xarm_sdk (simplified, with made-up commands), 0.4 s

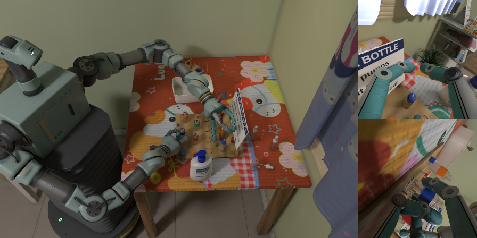R 437 305 31, 2 92 -40, 0 40 92, 30, tips 0 28 102, 19 7 151, -19 7 151. L 648 338 161, 84 -45 -31, -13 -71 69, 78, tips 0 14 147, 12 -7 147, -98 -57 127. Base. Camera 836 -369 1102, -33 54 -77, 87 48 -3
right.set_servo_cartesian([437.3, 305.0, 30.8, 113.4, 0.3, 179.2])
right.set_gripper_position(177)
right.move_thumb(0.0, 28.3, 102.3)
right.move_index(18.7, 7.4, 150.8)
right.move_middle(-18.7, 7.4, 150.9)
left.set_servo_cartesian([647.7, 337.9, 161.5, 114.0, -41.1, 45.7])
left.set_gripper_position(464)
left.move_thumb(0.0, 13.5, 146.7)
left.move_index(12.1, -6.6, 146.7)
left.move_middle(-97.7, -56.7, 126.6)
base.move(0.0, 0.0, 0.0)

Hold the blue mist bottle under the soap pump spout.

right.set_servo_cartesian([441.5, 296.5, 72.7, 113.7, 0.2, 179.1])
right.set_gripper_position(83)
right.move_index(0.3, 0.6, 143.3)
right.move_middle(0.0, 0.6, 143.3)
left.set_servo_cartesian([637.2, 298.1, 176.9, 142.6, -44.0, 19.5])
left.set_gripper_position(271)
left.move_thumb(0.0, 6.5, 146.8)
left.move_index(5.5, -3.5, 146.9)
left.move_middle(-66.7, -38.7, 146.6)
base.move(-0.1, 0.1, 0.0)
